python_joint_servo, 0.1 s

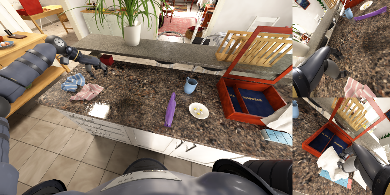R joints 96 128 -79 101 94 -69 -7, 245 -671 213, -1 0 -100, 94 -34 -1, 0, tips 16 40 123, 24 55 125, 6 55 124, -10 43 56, -22 42 51. L joints 81 44 -71 70 108 -73 -49, 626 230 160, 1 -2 -100, -32 95 -2, 44, tips 15 -17 124, 23 -76 125, 6 -77 125, -10 -40 66, -22 -39 59. Torso joints 750. Base. Head -6 52. Camera 125 -7 545, 62 -6 -78, -10 -100 0
right.servo_j([1.670, 2.227, -1.384, 1.769, 1.637, -1.208, -0.120])
right.gripper.move(0.000)
right.move_thumb(0.016, 0.040, 0.123)
right.move_index(0.024, 0.055, 0.125)
right.move_middle(0.006, 0.055, 0.124)
right.move_ring(-0.010, 0.043, 0.056)
right.move_little(-0.022, 0.042, 0.051)
left.servo_j([1.411, 0.776, -1.246, 1.221, 1.887, -1.279, -0.864])
left.gripper.move(0.044)
left.move_thumb(0.015, -0.017, 0.124)
left.move_index(0.023, -0.076, 0.125)
left.move_middle(0.006, -0.077, 0.125)
left.move_ring(-0.010, -0.040, 0.066)
left.move_little(-0.022, -0.039, 0.059)
torso.move(0.750)
base.move(0.000, 0.000, 0.000)
head.move(-0.099, 0.902)

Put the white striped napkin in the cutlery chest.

right.servo_j([1.687, 2.220, -1.464, 1.701, 1.642, -1.146, -0.194])
right.move_thumb(0.017, 0.053, 0.118)
right.move_index(0.022, 0.048, 0.122)
right.move_middle(0.005, 0.049, 0.121)
right.move_ring(-0.010, 0.043, 0.055)
left.servo_j([1.411, 0.775, -1.246, 1.219, 1.887, -1.279, -0.865])
left.move_middle(0.006, -0.076, 0.125)
left.move_little(-0.021, -0.039, 0.059)
